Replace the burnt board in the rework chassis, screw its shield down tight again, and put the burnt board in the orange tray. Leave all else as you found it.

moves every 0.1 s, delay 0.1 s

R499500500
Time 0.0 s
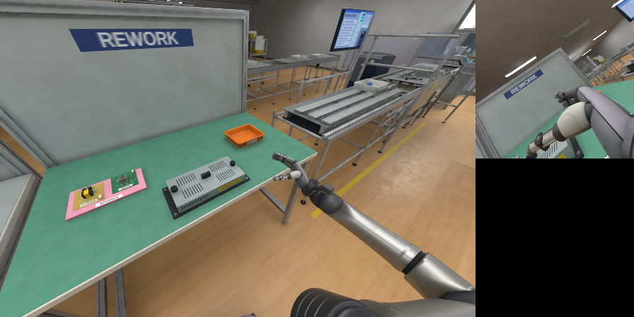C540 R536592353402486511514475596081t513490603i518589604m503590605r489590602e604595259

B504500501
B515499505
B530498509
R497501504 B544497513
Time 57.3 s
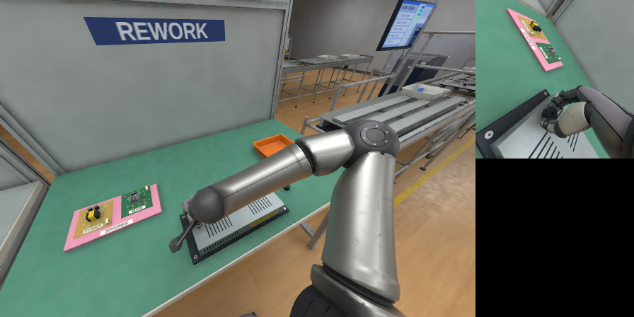C540 R473612313501600499428501569018t514524604i520555605m505555605r492534552e558541308

R499499500500447501500r500500498
R499499500500449501500
R499499500500450501500r500500498
R499499500500448501500
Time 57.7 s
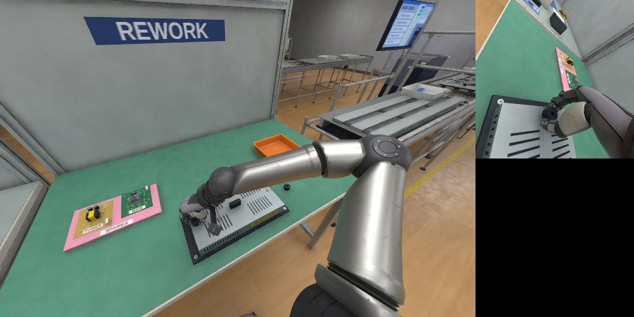C540 R473612313501600500401501512018t513524604i520555605m505556605r492534550e567548308

R499499500499445501500
R499499500499441500500t499515495r500501499
R499499500499436500500e466520521
R499499499499433501500
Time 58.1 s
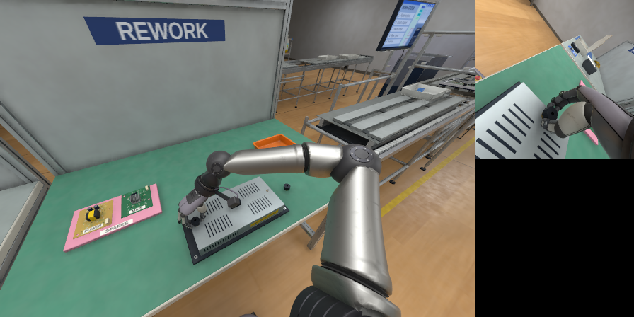C540 R473612313501600501415501448018t513525604i520555605m505556605r492534548e564557314

R499499499499432501500
R499499499499431500500r500501499
R499499499500432500500e445504509
R499499499500432500500
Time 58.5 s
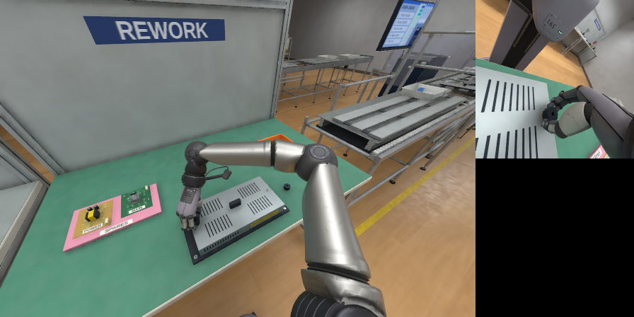C540 R473611313500600500482500402018t512525604i520555605m505556605r492535547e548561320

R499499499500432500500
R499499498500440500500e458490495
R500499498500452500500t501513496i499494498r500501500e468483492
R500498498501469500500t500506499i500497500m500496499e481482492
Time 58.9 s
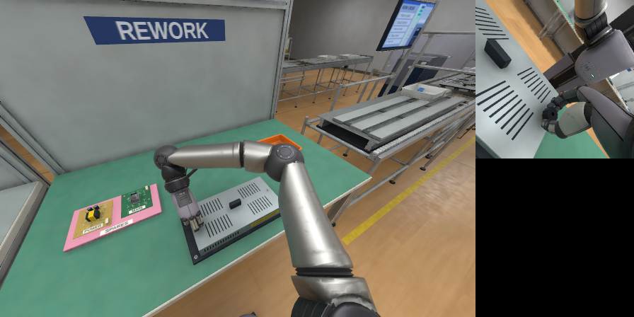C540 R473611313500600499556500417018t512524604i520555605m506556605r492535547e530561320

R500498499501484500500t499500500i500501500m500501500r500499500e489484493
R500499499t500499500i500502500m500502500r500499500
Rt500498500i500503500m500504500
Rt500497500i500504500m500504500
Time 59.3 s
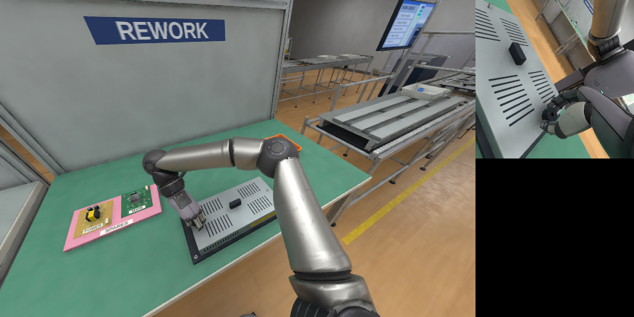C540 R473611313500600500572500431022t512522604i520556605m506557605r492535547e525555318

Rt500495500i500505500m500504500r500499503
Rm500503500r500499504
Rt501497500r500498505
Ri500501500r500499505
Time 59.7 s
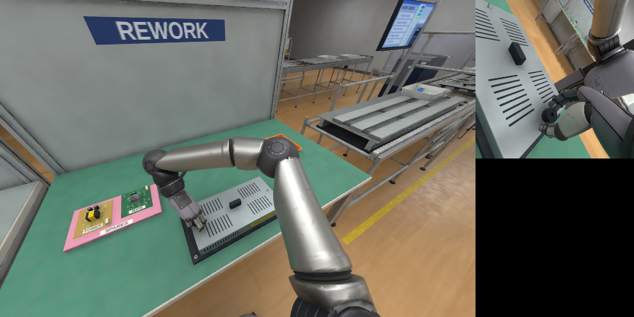C540 R473611313500600500572500430031t512518604i520561605m506562605r492534550e525555318

Rr500500504e501510504
Re502516506
Re503524508
Rr500500501e502524507
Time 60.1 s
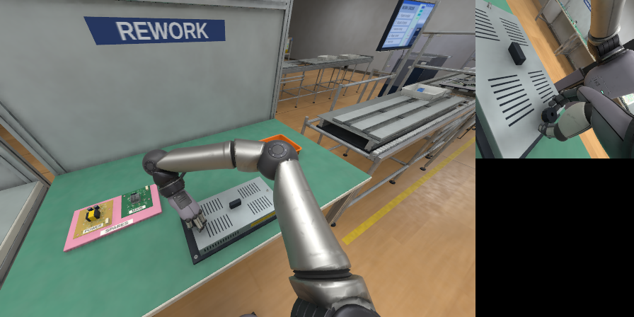C540 R473611313500600500572500430032t513517604i520562605m506562605r492534555e525558319

R500499499500508499500
R500499499500520500500
R500499499500538500500
R500500499500553500500
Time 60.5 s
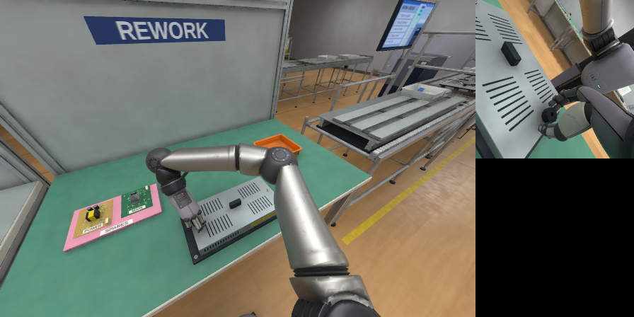C540 R473611313500600500561500421032t513517604i520562605m506562605r492534555e527564321

R500499499500563500500e545500501
R500499499500567500500
R500499499500568500500
R500499499500568500500e556498490
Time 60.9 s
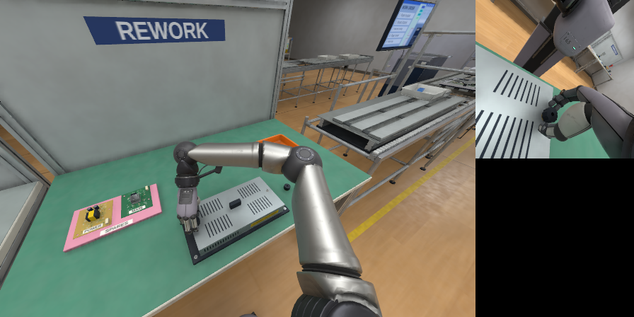C540 R473612313500600501490501400032t513517604i520562605m506562605r492534555e541563321

R499499499500568501500
R499499499500568501500
R499499499500565501500
R499498498500562501500e533486481
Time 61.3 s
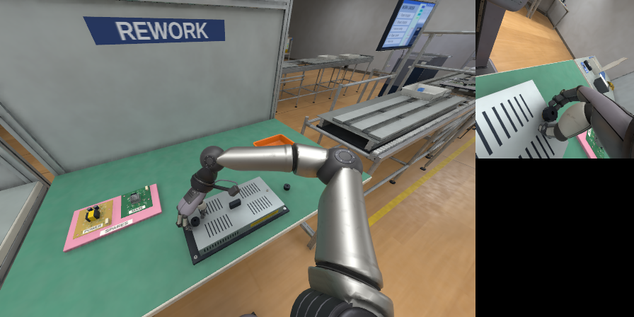C540 R473612313501600501420501441032t513517604i520562605m506562605r492534555e559562317

R499498498499559501500
R499499498499556502500
R499499499500554501500
R499499499500553501500
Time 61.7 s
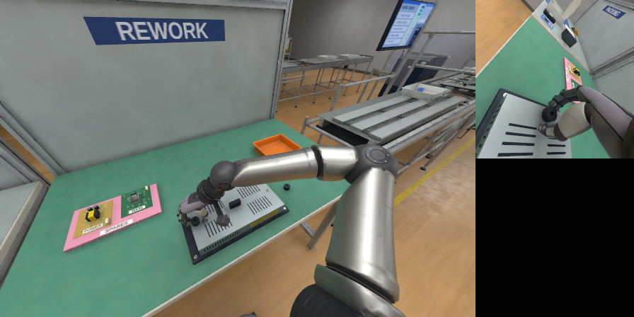C540 R473612313501600500400501508032t513517604i520562605m506562605r492534555e568555310

R499499499500554500500e481473496
R499499500500556501500
R499499500500561500500e454466497
R498499500501565501500
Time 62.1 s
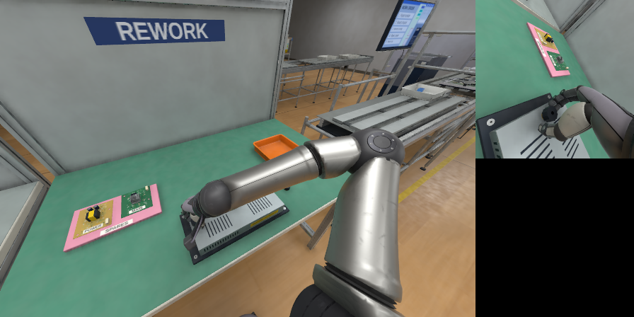C540 R473612313501600499426501568032t513517604i520562605m506562605r492534555e563545308

R498499500501568500500
R499499500501564500500
R499499499501554500500e448487493
R500499499501539500500t500507500i500494500m500493500
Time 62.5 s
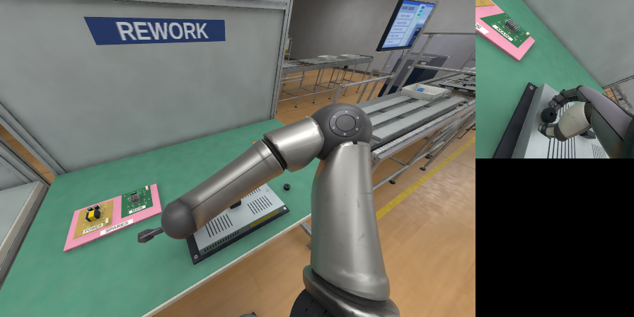C540 R473611313500600500496500600032t513517604i520562605m506562605r492534555e542533306

R499499499500522500500t500512500i500489500m500488500
R500500499500505500500t500507500i500493500m500493500
R500500499500487500500t501505499i499500500m500500499
R500500500500470500500t501510497i499499499m499499498r500500498e527505505
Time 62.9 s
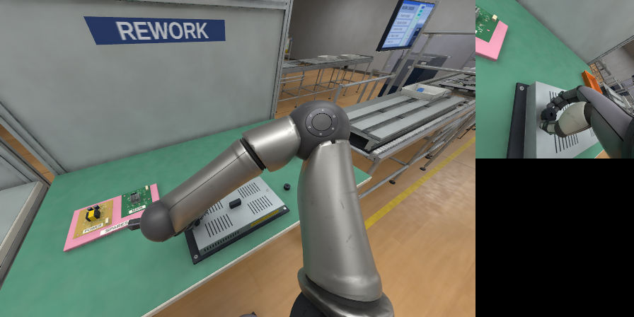C540 R473611313500600500520500598021t512522605i520555606m506555606r492534555e533532304

R500500500500453500500t501516495i499496498m499496497
R500500500500441500500t500514495i499494498r500500497
R500499500500434500500t500516495i499492498m500493498e566528507
R500499500500434500500r500500498
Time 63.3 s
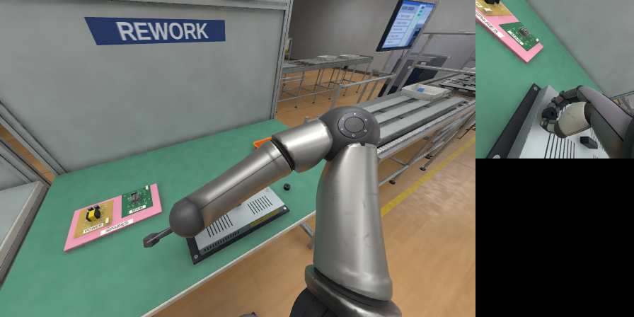C540 R473611313500600499464501593018t514524604i519556605m505555604r492534553e546534306

R500499500500439500500r500500498e551528500
R500499500500444501500t499515496r500500498e535520497
R499499500500448501500r500500498
R499499500500450501500
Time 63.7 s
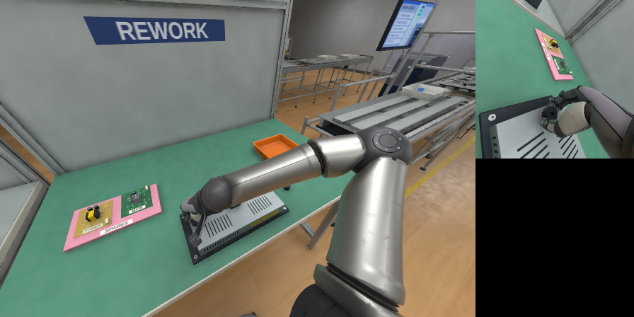C540 R473611313501600499411501546018t514525604i520556605m505555605r492534550e564544307

R499499500500451501500t498514495r500500498
R499499500500449501500
R499499500500446501500
R499499500500442501500r500501499
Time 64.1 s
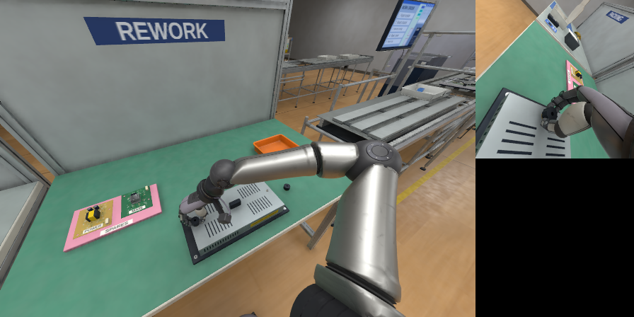C540 R473611313501600500401501486018t513525604i520556605m505555605r492534548e567552310

R499499500500437501500e470522521
R499499500500434501500
R499499499500432501500
R499499499500431500500t498514496r500501499
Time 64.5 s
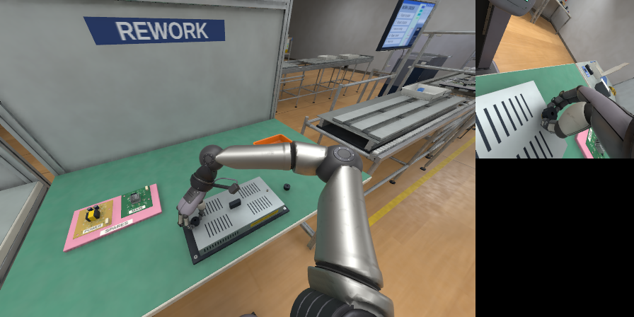C540 R473611313500600500438500422018t513525604i520556605m505555605r492535548e558560317

R499499499500431500500e443507511
R499499499500431500500
R499499499501432500500
R499499499501437500500e455491496
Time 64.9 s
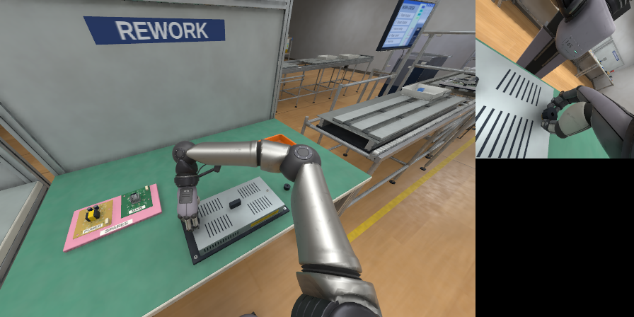C540 R473611313499600499517499401018t512524604i520555605m505555605r492536547e540562321

R499499498501448499500e464483492
R500499499501463499500t500508498i500496499m500496499e475480491
R500499499501479499500t500501500i500499500m500499500
Rt500499500i500502500m500502500e494489495
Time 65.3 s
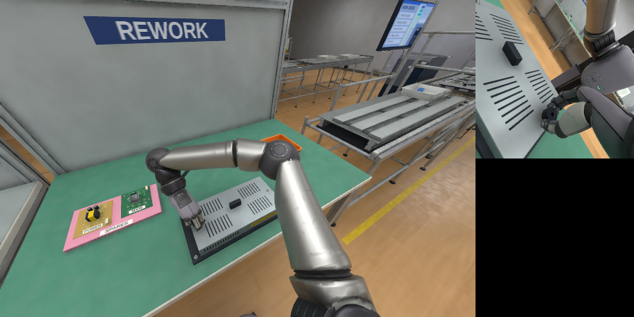C540 R473611313500600499569499427019t512524604i520555605m505555605r492536547e526558319

Rt499498500i500503500m500503500
Rt499497500i500504500m500504500
R500500499501500500500t500494500i500505500m500506500r500499502
Rm500504500r500499504
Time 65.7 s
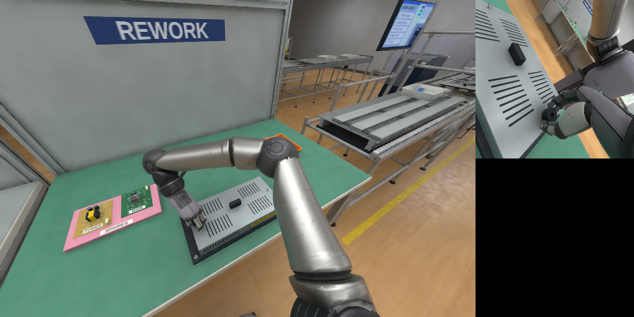C540 R473611313500600499572499431025t512520605i520559605m505559605r492536547e525555318

Rt501497500i500503500r500499506
R500499499
Rr500499504e501505502
Rr500499503e503513505
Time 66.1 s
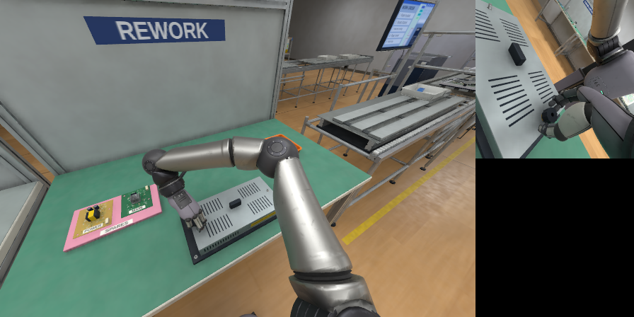C540 R473611313500600500572500431033t512517605i520562605m505562605r492534553e525555318

Re503520507
Re503525508
R499500499500504500500
R499500499500515500500
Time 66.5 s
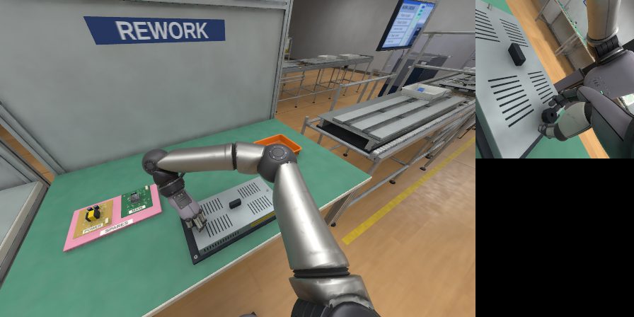C540 R473611313500600500572500431033t512516605i520562605m505562605r492533555e526561320

R500500499500530500500
R500500499500547500500e528502503
R500500500500559500500
R500499500500566500500
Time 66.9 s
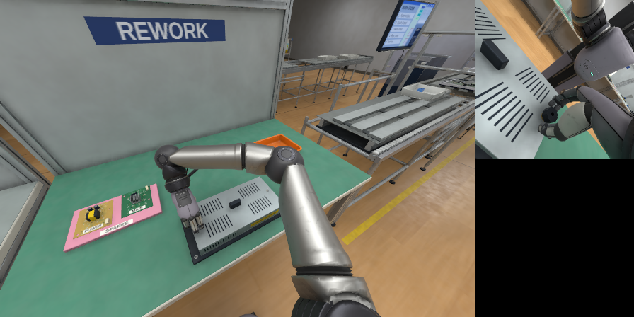C540 R473611313500600500539500408033t512516605i520562605m505562605r492533555e531563321

R500499499500568500500e554499496
R500499499500568500500
R500499499500568500500
R500499499500568501500e552496484
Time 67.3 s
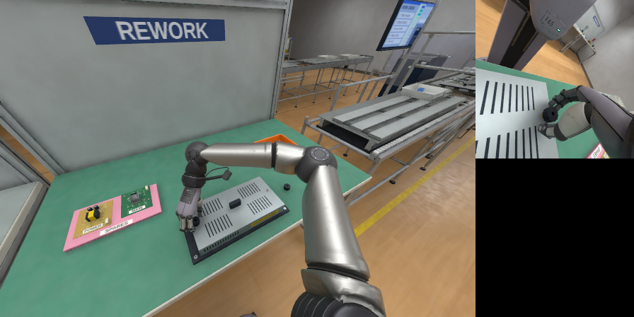C540 R473612313501600501459501409033t512516605i520562605m505562605r492533555e548563320

R500499498500567501500
R499499498500564501500
R499498498500560501500
R499498498500557501500e516477483
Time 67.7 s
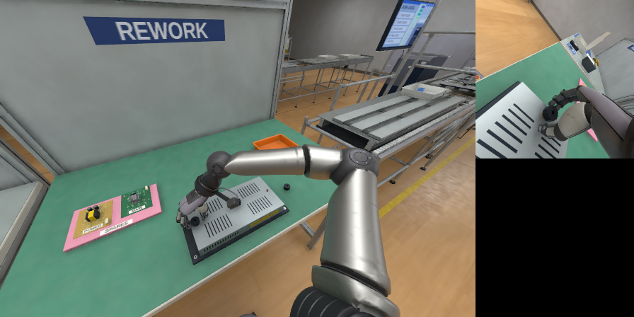C540 R473612313501600501406501467033t512516605i520562605m505562605r492533555e565560314

R499499498499554501500
R499499499499553501500
R498499500500554501500
R498499500501555501500
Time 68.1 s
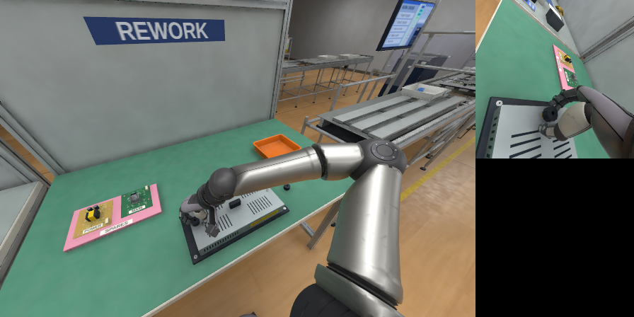C540 R473611313501600499405501532033t512516605i520562605m505562605r492533555e568551309

R498499500501559501500
R499499500501562501500
R499499500501557501500
R499499499501546501500t500504500i500497500m500497500
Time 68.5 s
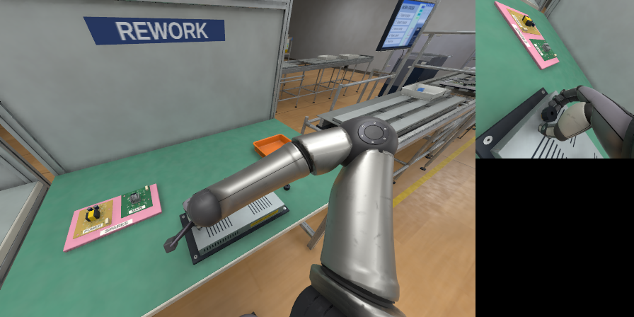C540 R473611313500600500450500586033t512516605i520562605m505562605r492533555e555539307

R499499499500529500500t500512500i500489500m500489500
R499499499500513500500i500488500m500489500
R500500499500494500500t500505499i500498500m500498500e507505503
R500500500500478500500t502511496i499499498m500499498r500501498
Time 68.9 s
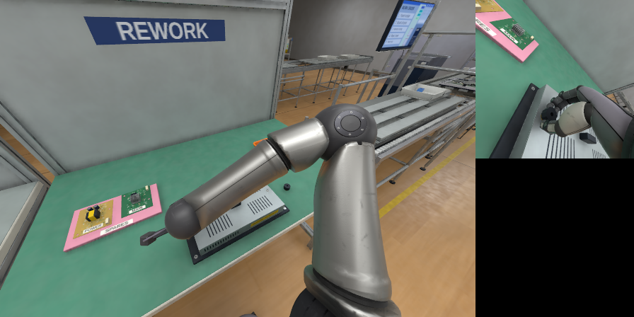C540 R473611313500600500481500598020t512522605i520555606m505554606r492533555e544533306

R500500500499459500500t502518493i498495497m500496496r500500497
R500500500500446500500t502518494i499493498m500494497
R499499500500441500500t500518494i499491498m500493498r500500498e552530503
R499499500501442500500r500500498
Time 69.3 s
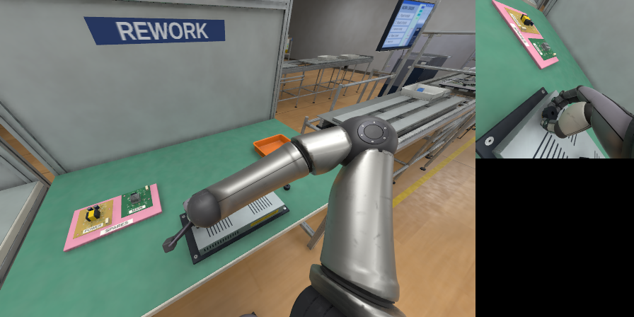C540 R473611313500600499436501577018t514525604i520556605m505555604r492533552e555539307

R499499500500445501500i499490497m500492497r500500498
R499499500500448501500r500500498e521526504
R499499500500449501500r500500498e512532510
R499499500501448501500
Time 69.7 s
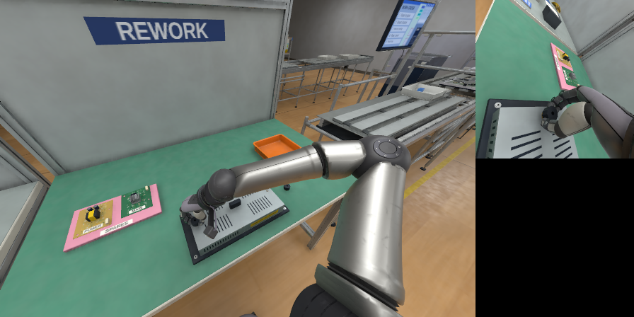C540 R473612313501600499402501521017t513525604i520555605m505555604r492534550e567548308

R499499500500445501500r500501498
R499499499500445501500
R499499499500450500500
R499499499500456500500e477512514
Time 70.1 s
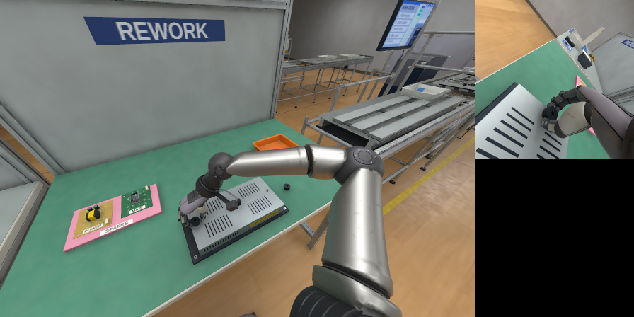C540 R473612313500600500409500458017t513525604i520555605m505555604r492535548e566558313

R499499499500460500500t500517494r499501499
R500499499500461501500
R500499499500462500500
R500499499501462500500
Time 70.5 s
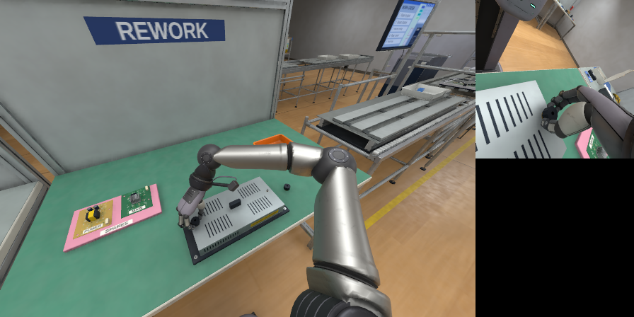C540 R473611313500600499441499420017t513525604i520555605m505555604r491536547e557562318

R499499498501462500500
R499498498500462500500e469504506
R500499499500462500500
R500499499500462500500
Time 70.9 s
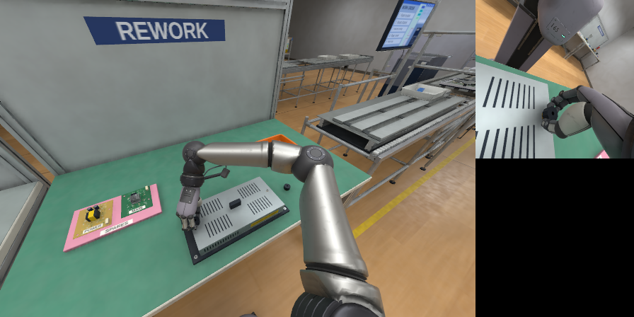C540 R473611313500600500483500401017t512525604i520555605m505555604r491536547e546562320

R500499499501462500500
R499499498500462500500
R499499499500462500500
R500499499500468499500
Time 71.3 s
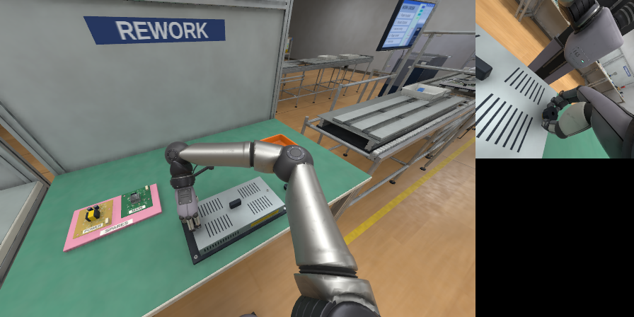C540 R473611313500600500530500405017t511525604i520555605m505555604r491536547e536563321

R500499499501480499500
hold
hold
hold
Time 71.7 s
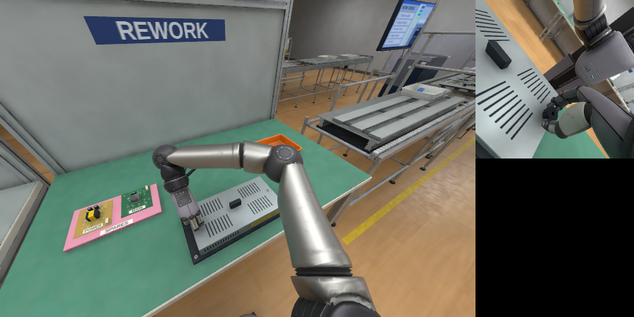C540 R473611313500600500551500414017t511525604i520555605m505555604r491536547e530562321

hold
R500498499500497500500
R499497499500493500500t503517494r500501500e494494498
R499495499500491500500
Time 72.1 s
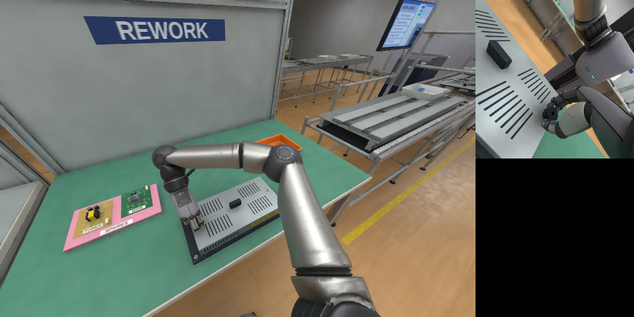C540 R473611313500600500553500415017t511525604i520555605m505555604r491536547e530562320

R499493499500492500500e494489496
R499493499500493500500e496489496
R499494499500495500500e497492497
hold
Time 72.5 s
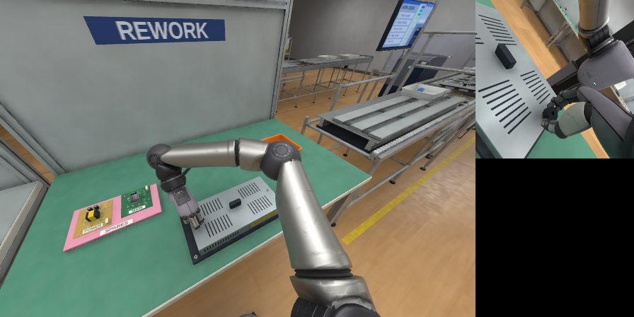C540 R472609313500600500561500421017t512525604i520555605m505555604r491536547e527559319

R500498499
R500499499
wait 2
R496497497500505500500
R491493494500511500500e498489496
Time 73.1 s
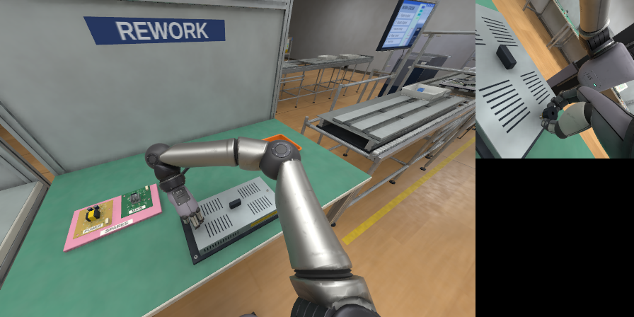C540 R472608313500600500562500422017t512525604i520555605m505555604r491536547e527558319

R483492490500517500500e493487494
R474493485500520500500
R469497482500521500500
R467499481500522500500
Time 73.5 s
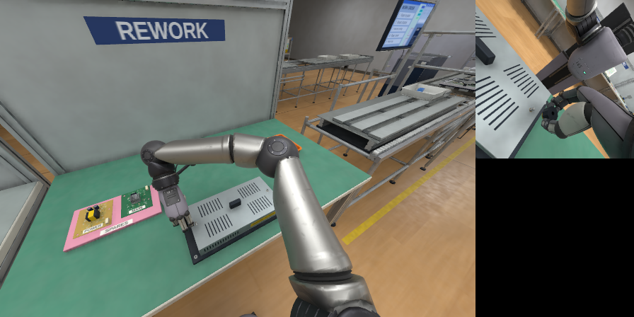C540 R466606310500600500545499411017t512525604i520555605m505555604r491536547e525555318

R469501482500522500500
R471503482500522500500
R475508485500522501500
R480513488500522501500
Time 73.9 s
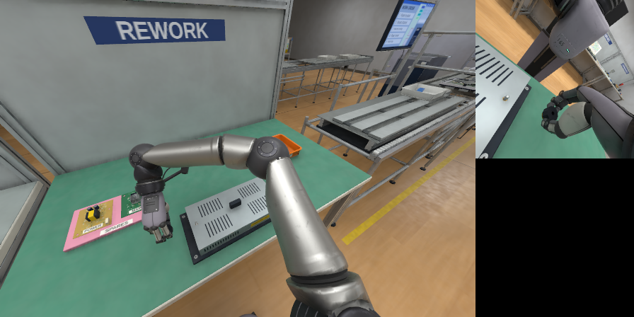C540 R455607303501600500520499402017t512525604i520555605m505555604r491536547e519554316

R487520492500522501500
R493526495500522500500
R497530497500522500500
R499531499500520500500
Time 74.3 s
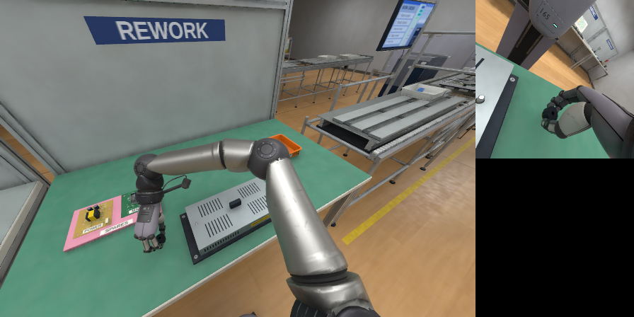C540 R450614301500600500493500400017t512525604i520555605m505555604r491537547e520555317

R500526499500515501500
R500519499
R500510499501503500500e503507503
R500504499501501500500t503515496i498492498e501505502
